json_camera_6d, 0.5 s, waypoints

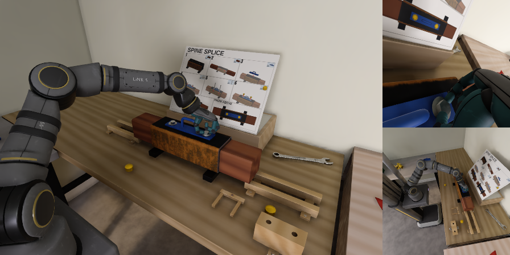R 55 25 775, 1 87 49, 100 -1 -1, 7, tips 13 25 90, 15 52 91, 5 37 53. Base. Camera 1348, -2 -88 -48
{"arm": {"position": [0.055, 0.025, 0.775], "rotation": [0.005, -0.485, 0.874, 1.000, -0.007, -0.009], "gripper": 0.007, "thumb": [0.013, 0.025, 0.090], "index": [0.015, 0.052, 0.091], "middle": [0.005, 0.037, 0.053]}, "base": [0.000, 0.000, 0.000]}

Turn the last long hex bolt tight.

{"arm": {"position": [0.054, 0.022, 0.776], "rotation": [-0.015, -0.483, 0.875, 1.000, -0.024, 0.004], "gripper": 0.000, "thumb": [0.014, 0.027, 0.089], "index": [0.016, 0.049, 0.090], "middle": [0.005, 0.036, 0.055]}, "base": [0.000, 0.000, 0.000]}
